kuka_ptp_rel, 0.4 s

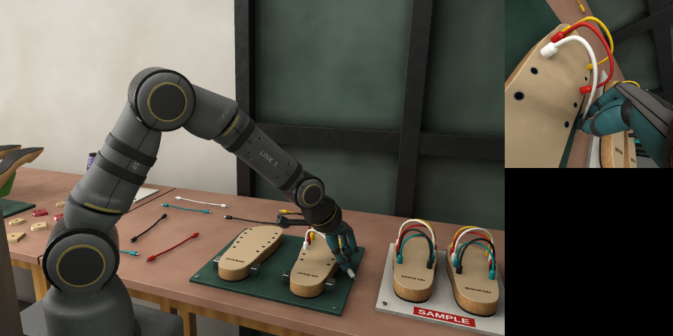R joints 48 23 6 109 1 9 -32, 427 -340 35, -10 -28 -95, 95 -32 -1, 0, tips 13 32 105, 14 46 106, 5 37 63. Torso joints 429. Base. Camera -372 -467 454, 89 38 -26, 39 -92 -1

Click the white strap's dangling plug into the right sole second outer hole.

PTP_REL {A1 -0.05, A2 0.00, A3 -0.04, A4 -0.09, A5 -0.01, A6 0.09, A7 0.03}
GRIP(0.1)
SET_thumb({thumb_x 0.6, thumb_y 4.6, thumb_z -1.7})
SET_index({index_x 0.7, index_y -3.5, index_z -1.6})
